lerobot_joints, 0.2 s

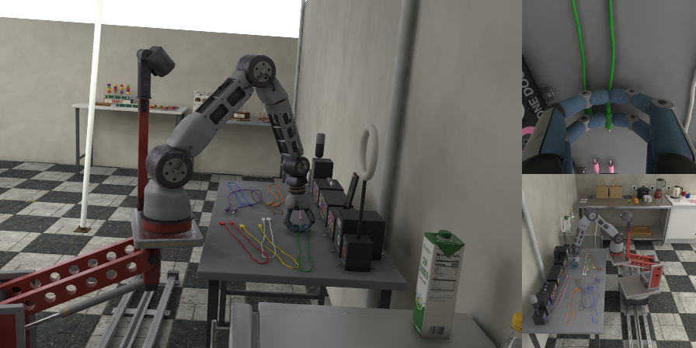R joints -11 37 119 -10 16 -138, 791 87 806, 14 -2 -99, -92 37 -14, 0, tips 18 -6 130, 18 6 131, -18 10 130, -18 -12 130. Torso joints 389. Base. Camera 102 -1637 1420, 28 93 -21, 96 -28 7
{"j1.pos": -11.2, "j2.pos": 37.0, "j3.pos": 119.3, "j4.pos": -9.8, "j5.pos": 16.3, "j6.pos": -137.7, "grip.pos": 0, "thumb_x.pos": 18.2, "thumb_y.pos": -6.3, "thumb_z.pos": 130.2, "index_x.pos": 18.4, "index_y.pos": 6.3, "index_z.pos": 130.5, "middle_x.pos": -18.4, "middle_y.pos": 10.3, "middle_z.pos": 130.2, "ring_x.pos": -18.4, "ring_y.pos": -12.0, "ring_z.pos": 130.1, "t1.pos": 388.5, "forward.pos": 0.0, "left.pos": 0.0, "turn_left.pos": 0.0}

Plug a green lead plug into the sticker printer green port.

{"j1.pos": -10.8, "j2.pos": 34.9, "j3.pos": 118.8, "j4.pos": -8.7, "j5.pos": 19.7, "j6.pos": -133.7, "grip.pos": 0, "thumb_x.pos": 18.2, "thumb_y.pos": 6.7, "thumb_z.pos": 121.2, "index_x.pos": 18.4, "index_y.pos": -13.7, "index_z.pos": 115.5, "middle_x.pos": -18.4, "middle_y.pos": -9.7, "middle_z.pos": 116.2, "ring_x.pos": -18.4, "ring_y.pos": 9.0, "ring_z.pos": 117.1, "t1.pos": 388.6, "forward.pos": 0.0, "left.pos": 0.1, "turn_left.pos": 0.0}
